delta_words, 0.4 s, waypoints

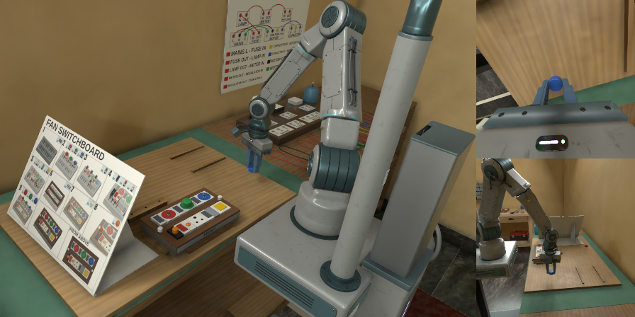R 122 679 1180, -1 100 0, -56 0 83, 26. Base. Camera 1578, 5 48 87, 99 -10 0

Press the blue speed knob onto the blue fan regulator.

R left 55 up 43 near 63 ccw 6 close 26 B500500500
